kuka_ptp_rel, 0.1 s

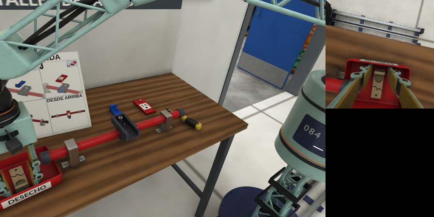R joints 22 76 50 0 55 65, 1008 -385 855, 0 0 -100, 100 6 0, 52. Torso joints 286. Base. Camera 980 128 1420, -55 -63 -55, -80 59 12

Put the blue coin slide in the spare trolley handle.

PTP_REL {A1 0.00, A2 -0.08, A3 0.07, A4 0.01, A5 0.01, A6 -0.01}
GRIP(52.1)
